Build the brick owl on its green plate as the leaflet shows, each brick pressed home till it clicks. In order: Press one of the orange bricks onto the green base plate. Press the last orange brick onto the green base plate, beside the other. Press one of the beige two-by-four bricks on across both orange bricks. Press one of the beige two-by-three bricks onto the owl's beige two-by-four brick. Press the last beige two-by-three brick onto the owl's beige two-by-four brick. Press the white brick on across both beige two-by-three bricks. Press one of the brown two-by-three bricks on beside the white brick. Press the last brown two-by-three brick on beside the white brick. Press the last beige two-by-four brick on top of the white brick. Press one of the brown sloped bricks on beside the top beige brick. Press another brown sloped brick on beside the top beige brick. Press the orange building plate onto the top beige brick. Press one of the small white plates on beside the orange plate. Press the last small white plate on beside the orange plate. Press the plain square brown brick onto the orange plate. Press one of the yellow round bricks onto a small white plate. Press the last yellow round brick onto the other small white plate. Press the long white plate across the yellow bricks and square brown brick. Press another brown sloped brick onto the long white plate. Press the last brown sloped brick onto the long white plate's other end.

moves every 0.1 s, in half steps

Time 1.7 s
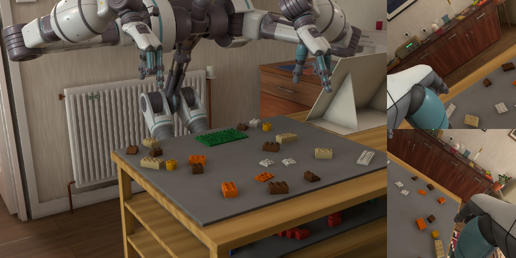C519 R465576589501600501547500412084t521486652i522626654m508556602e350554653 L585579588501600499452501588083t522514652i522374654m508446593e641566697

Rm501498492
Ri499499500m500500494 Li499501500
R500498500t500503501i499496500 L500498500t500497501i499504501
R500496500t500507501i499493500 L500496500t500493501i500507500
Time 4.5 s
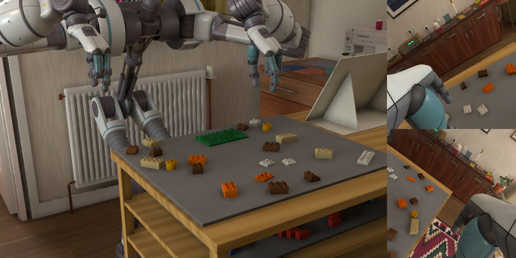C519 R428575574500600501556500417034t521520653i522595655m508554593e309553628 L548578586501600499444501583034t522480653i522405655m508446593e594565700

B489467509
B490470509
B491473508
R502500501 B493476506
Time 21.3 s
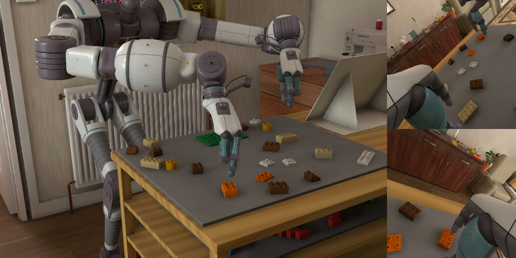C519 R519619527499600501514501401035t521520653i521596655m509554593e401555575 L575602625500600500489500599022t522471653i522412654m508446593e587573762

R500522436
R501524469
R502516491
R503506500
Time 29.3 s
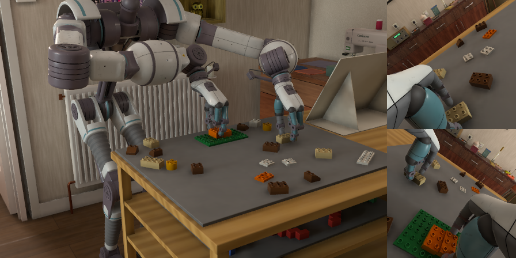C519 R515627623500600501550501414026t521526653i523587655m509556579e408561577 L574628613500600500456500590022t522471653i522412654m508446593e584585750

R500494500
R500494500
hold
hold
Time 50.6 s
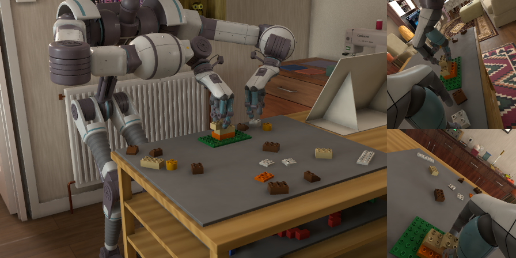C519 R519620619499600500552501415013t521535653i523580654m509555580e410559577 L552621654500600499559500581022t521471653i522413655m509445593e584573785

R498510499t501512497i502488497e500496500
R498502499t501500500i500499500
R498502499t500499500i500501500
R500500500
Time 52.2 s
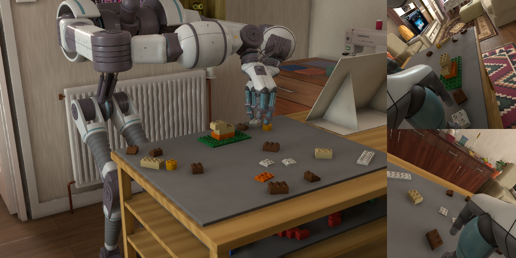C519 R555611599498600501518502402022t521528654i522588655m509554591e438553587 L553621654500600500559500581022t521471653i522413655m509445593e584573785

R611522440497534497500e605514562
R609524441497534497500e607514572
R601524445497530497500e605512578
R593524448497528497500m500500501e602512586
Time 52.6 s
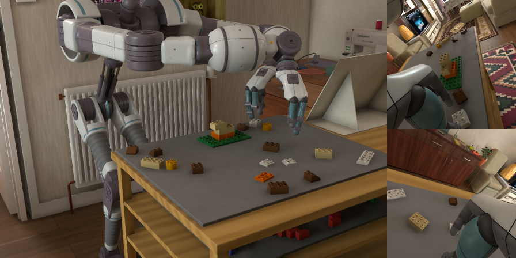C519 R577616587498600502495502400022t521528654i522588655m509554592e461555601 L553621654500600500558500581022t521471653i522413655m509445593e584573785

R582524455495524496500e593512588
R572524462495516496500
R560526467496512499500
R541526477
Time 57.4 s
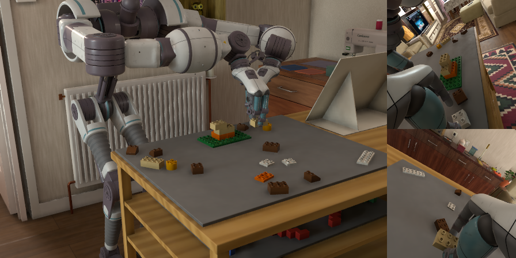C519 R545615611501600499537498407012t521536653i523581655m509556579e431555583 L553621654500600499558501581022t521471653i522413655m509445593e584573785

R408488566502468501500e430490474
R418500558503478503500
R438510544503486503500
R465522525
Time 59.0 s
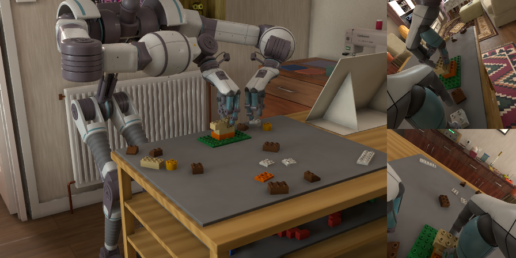C519 R525618624501600499550499413013t521536653i523581655m509556579e418557579 L552623654500600500559500581022t521471653i522413655m509445593e584573786

R500506500 L499504502
R500506500 L500504503
R500510500 L500504500
R500514500 L500504500
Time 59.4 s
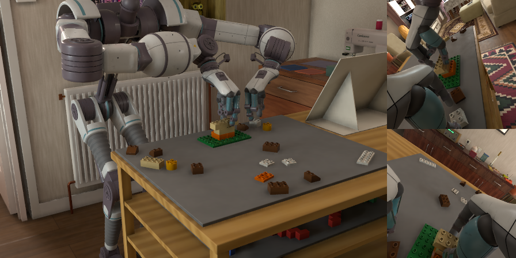C519 R525619624502600499550498413012t521536653i523581655m509556579e418558579 L552623655500600499559500581022t521471653i522413655m509445593e583573786

R500518500 L500508500
R500522500 L501514498
R501520498 L501520498
L501522498
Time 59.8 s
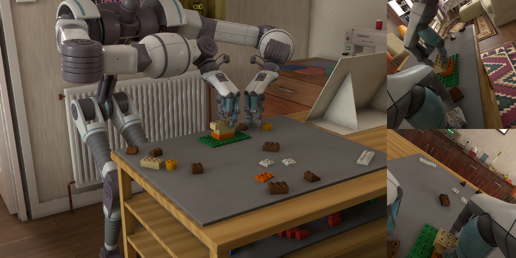C519 R525620624502600499550498413013t521536653i523581655m509556579e418559579 L552626655500600499559500581022t521471653i522413655m509445593e583574786

R500510500 L503520500
R500504500 L501518498
hold
hold
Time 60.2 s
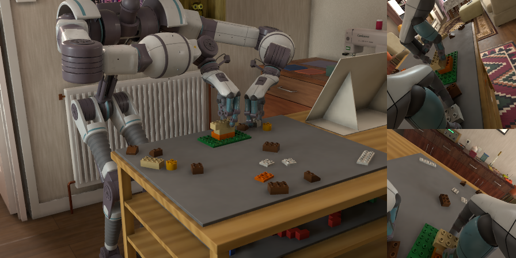C519 R525620624502600499550498413013t521536653i523581655m509556579e418558579 L552629655500600500559500581022t521471653i522413655m509445593e583575786

hold
Rt504525493
R500504500t503519495i503481494 Lt500496500i500503500
R500502500t501506499i501493499 L503502500t501493500i501507500
Rt500499500i500501500 L503504500
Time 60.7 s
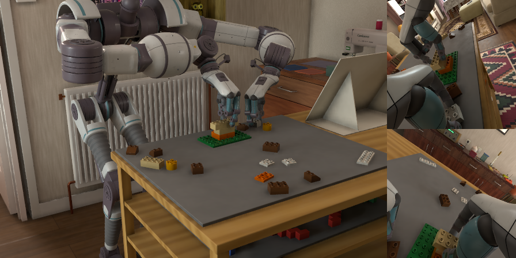C519 R526620624502600499550498413014t521535653i523582655m509556579e418558579 L552629655500600500559500581016t521467654i523417655m509445593e583575786

R500500500 Lt500494500i501507500
Ri500501500 Lt500496499i500506499m500500499
R500496500t500499500 L500500500t501487496i502515495m500500496
R500490500t500497500i500502500 L500498500t502477493i504523492
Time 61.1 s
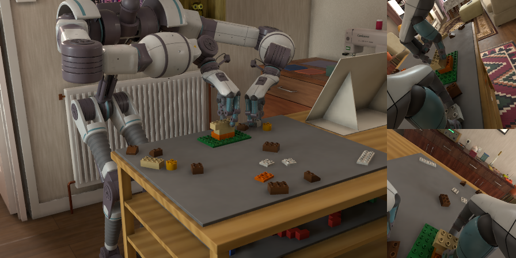C519 R525619624501600499550499413017t521533653i523584655m509556579e418558579 L552629655500600500559500581013t521466653i523420655m509445591e583575786

R500474500t500494499i499505499m500499504e497482497 L500482500t502474492i504524492m500500496
R501460496t501495500i499505499m500500507e497472497 L497464497500498500500i504524492m500500496
R508440467500502500500t501497500m500500507e488462495 L483448483500482500500t503474492m500500496
R515436434500506500500i500501500m499500508e480462493 L468442467500464500500m500500496
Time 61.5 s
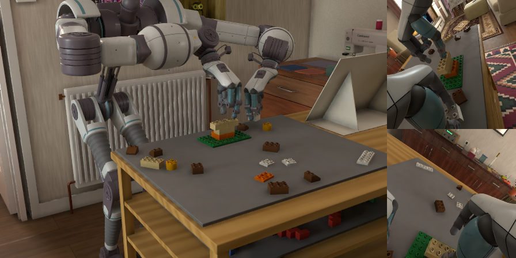C519 R527610619501600499549498413024t521528653i522589654m509556586e417553578 L550621653500600500551500586012t521465653i524420655m509445586e583573785

R525458398501512498500m499499506e478476494 L457444452500450500500m500500496
R533492377501516498500m500499505e483494496 L449456445500442500500
R535516366502516501500i500499500e487506497 L446464440500438500500t504475492m500500496
R536522364500518500500m500500502e496510499 L446468440498436499500
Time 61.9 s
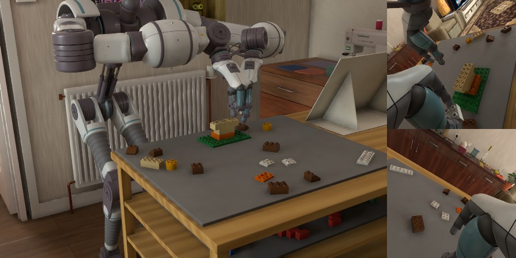C519 R533608594501600500539500408023t521528653i522588654m509554591e413550577 L540612641500600500511500599012t521465653i524420655m509445582e586574775

R535522366498518499500e504510501 L445468441498436499500m500500497
R533522367498518499500e513512503 L445468441498436499500m500499498
R535520366498518499500m500500501e526512507 L445472439500436497500
R536520364498518499500e532512509 L445480439500440497500
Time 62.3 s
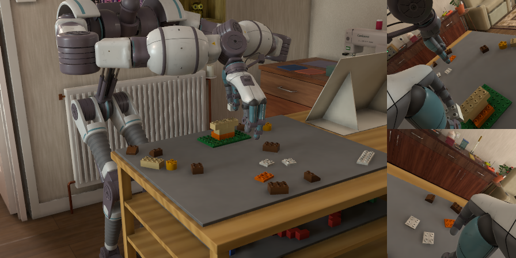C519 R541612566500600501527501404023t521528653i522588654m509554592e416552578 L529605629500600498465502594013t521465653i524420655m509444579e586579751

R536522367497518500500e539510513 L448500444500450497500
R536522367497518500500e551512518 L457518455500464497500
R538522368498518499500e563512523 L474528475500480497500
R535522371498518499500e569514528 L491530492
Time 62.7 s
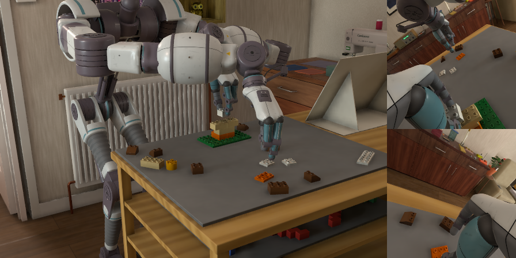C519 R548616538500600502514502401023t521528653i522588654m509554593e427554582 L522608621502600497445503584013t521465653i524420655m509444579e582583729

R530528386497514500500e567516532 L502522501
R527530405496508499500e565518532 L502512501
R518530436
R508528470
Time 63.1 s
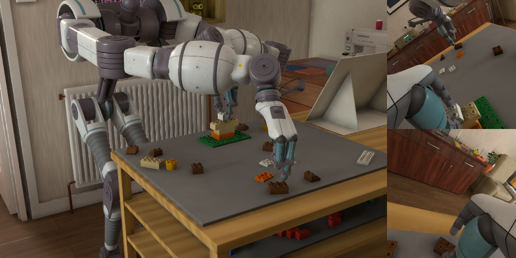C519 R552622521500600501509501400023t521528653i522588654m509554593e441558588 L522611621502600498445503584013t521465653i524420655m509444579e581585729

R502520491
hold
hold
hold
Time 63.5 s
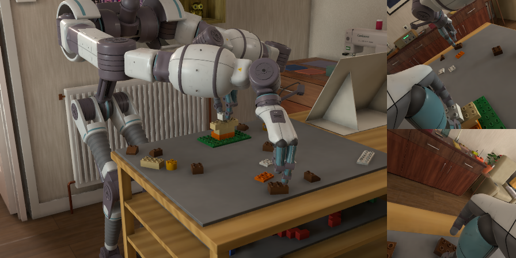C519 R552623520500600500509500400023t521528653i522588654m509554593e441559589 L522611621502600498445503584013t521465653i524420655m509444579e581585729

R500504500 L502500501500496500500t505475492
R500504500500502500500 L502502501500494500500
R500506500 L500502500500494500500
R501504498 L501502498502496501500
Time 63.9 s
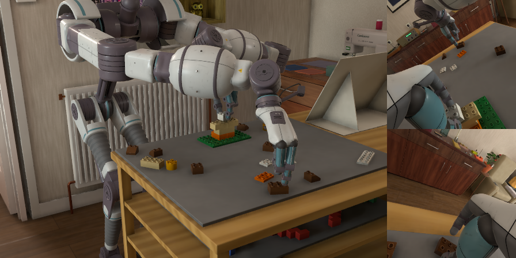C519 R552624520500600500508500400023t521528653i522588654m509554593e442559589 L522611621502600498442503582013t523465653i524420655m509444579e581585729

R501506498 L501504498502496501500
R500504500 L500506500
R500506500 L500508500
R498504499 L500506500
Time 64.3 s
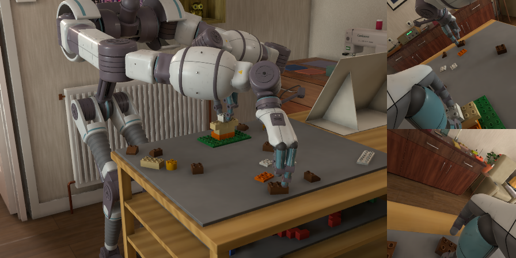C519 R552625520500600500508500400023t521528653i522588654m509554593e442560589 L522612621501600498441502581013t523465653i524420655m509444579e581586729

L500510500
R500502500500502500500 L500516500
R501506498 L500518500
R501512498 L500520500500500500500
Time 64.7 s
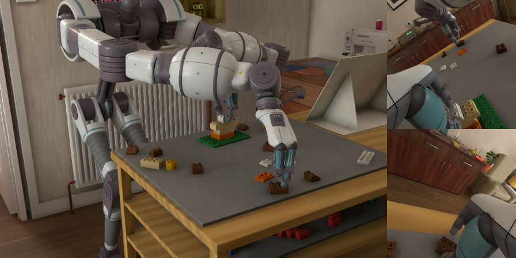C519 R552626520500600500507500400023t521528653i522588654m509554593e442560589 L522613621501600498441503581013t523465653i524420655m509444579e580587729

R501520498 L500518500
R501524498 L500516500
R501524498 L500510500
R501518498 L500504500
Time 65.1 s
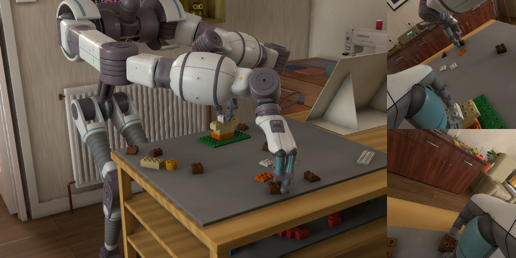C519 R552630520500600500507500400023t521528653i522588654m509554593e443563590 L522613621501600497441503581013t523465653i524420655m509444579e580587729

L500504500
R500502500
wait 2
Rt500501500 L500502500t502481495i502519494
R500502500t500505500i500496500 L500500500t501494499i501506499
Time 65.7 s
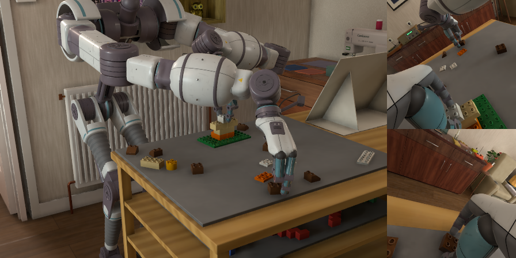C519 R552631520500600500507500400023t521528653i522588654m509554593e443563590 L522613621501600498441503581013t523465653i524420655m509444579e580587729

R500502500t500508500i501492500 Lt500501500i500499500
R500502500t500510500i501490500 L500498500
Rt500505499i500495499m500500499 L500496500i500499500
Rt501513497i502488497m500500496 L500490500t500501500
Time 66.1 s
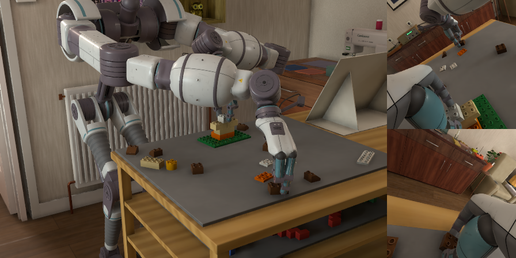C519 R552631520500600500507500400014t521534653i523582655m509554593e443563590 L522613621501600498441503581016t522467653i523417655m509444579e580587729

Rt502521493i503479493 L501476498t500502500i500498500e505482494
Rt502523493i503478493m500500496 L505462497500502500500t500505500i499495500m500501504
Rt503524493i504476493m500500496 L530448484500508500500m500500507
Ri504476492m500500496 L560444467502516501500t499503500m500500507
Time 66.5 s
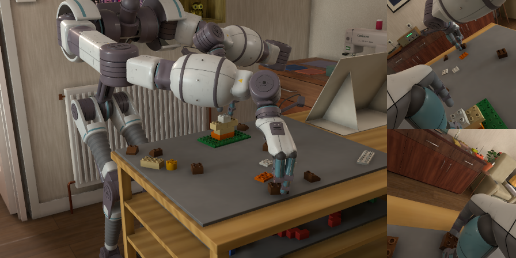C519 R552631520500600500507500400012t521536653i523581654m509554588e443564590 L524605620502600498443503582022t522471653i523413655m509445582e582582728

Rm500500496 L590458451502524501500m500500508
R500496500m500500496 L605480443500530503500m500501506e514474533
R499482502 L611492440499532502500m500501505e510480528
R496466510m500500496e487476491 L612494441499534502500m500500503e506486518
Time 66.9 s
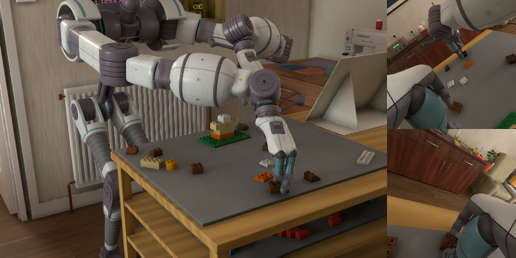C519 R552630520500600500507500400012t521535653i523581654m509555583e442563589 L544599609500600500461500592023t521472653i522412655m509446591e584576733

R483460544500496500500e454472473 L609496441499534502500e502492504
R467460580500492500500e425474461 L606498441497532500500e501492490
R456464605500486500500m500501498e409480458 L594504447497526500500e497496482
R453466615502480501500e411482465 L582506455498520499500e496498478
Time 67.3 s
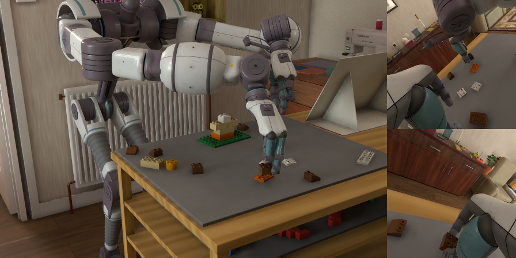C519 R548622531501600499511499401012t521535653i523581654m509555580e428557582 L564599598500600500481499598023t521472653i522412655m509445592e584574731

R452472622503478503500e419484472 L559514469498512499500e496502483
R451472624503478503500e427484477 L534518482
R452472622503478500500e436486482 L514514493498502499500
R452472622504478501500e441486486 L504506498
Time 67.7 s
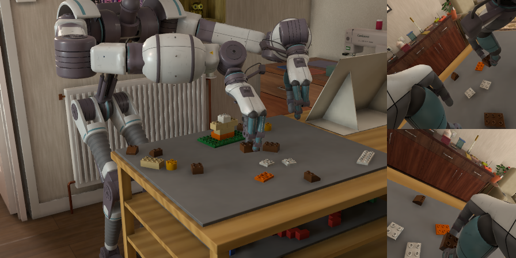C519 R537616560501600498528498404013t521535653i523581654m509556579e412554577 L574602592500600500489500599023t521472653i522412655m509445592e584575729

R452472622503478503500e451486489
R451474624503476503500e460486491
R453474624502476501500e466486494
R453472624502478501500e474486496
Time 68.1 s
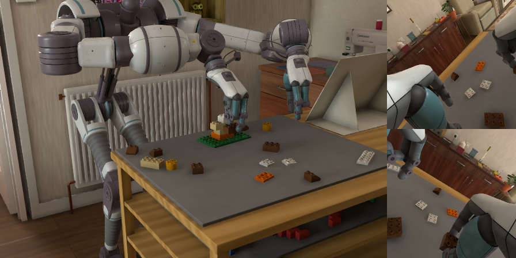C519 R528611582501600499542498409013t521535653i523581654m509556579e403551575 L574602592500600500489500599023t521472653i522412655m509445592e584575729

R453472624503478503500e481486497
R453480621503480503500e489490498
R461500606502484501500e500500500
R469524584502490501500e507512501
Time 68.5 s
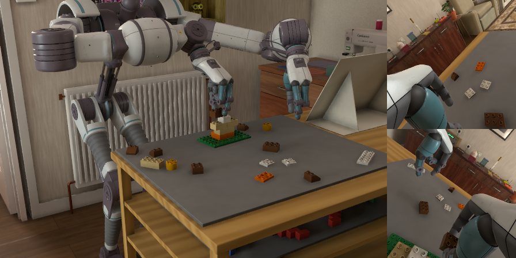C519 R518606607501600499555498416013t521535653i523581654m509556579e400549575 L574602592500600500489500599023t521472653i522412655m509445592e584575729

R484538549e506520500
R496534517 L501500498
R500522503
R500510500
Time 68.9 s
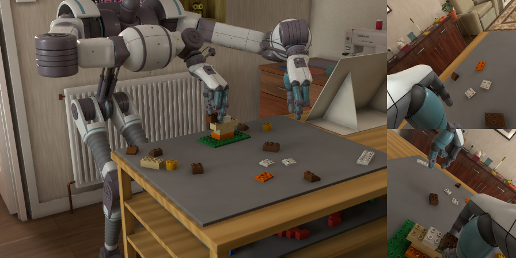C519 R515613616501600499557499418013t521535653i523581654m509556579e401553575 L574602592500600500489500599023t521472653i522412655m509445592e584575729

R500502500502498501500
hold
hold
R502502501500502500500
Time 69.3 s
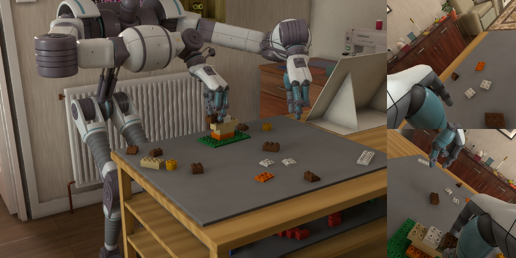C519 R515613616500600500558500418013t521535653i523581654m509556579e401553575 L574602592500600500489500599023t521472653i522412655m509445592e584575729

R505502504
R505504504
R503504503502500501500
R502506501
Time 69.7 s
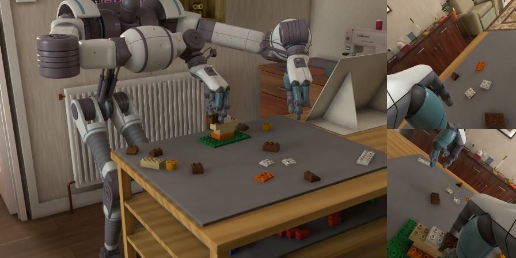C519 R516613617500600500557500418013t521535653i523581654m509556579e403554575 L574602592500600500489500599023t521472653i522412655m509445592e584575729

R502506501
R500506500
R500506500
R500510500
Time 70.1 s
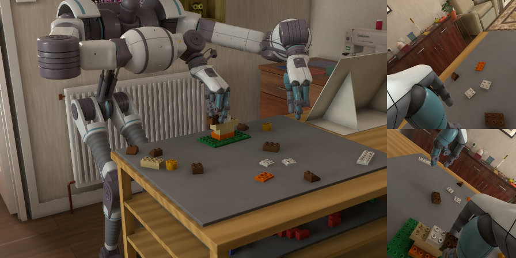C519 R516614617500600501557501418013t521535653i523581654m509556579e403555575 L574602592500600500489500599023t521472653i522412655m509445592e584575729

R500514500
R500518500
R500522500
hold
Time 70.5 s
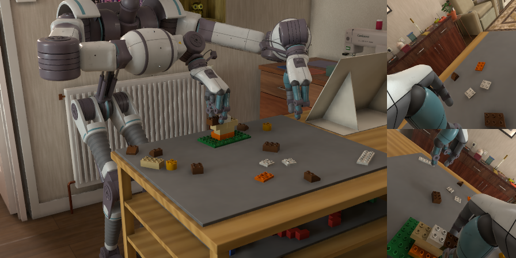C519 R516615617500600500557500418012t521535653i523581654m509556579e403556575 L574602592500600500489500599023t521472653i522412655m509445592e584575729

hold
hold
R500510500t502518495i503483495 L493502499500502500500
R500502500t501506499i501494499e503490500 L479506500500508500500
R500502500t500499500i500501500e503490500 L462522501500524500500
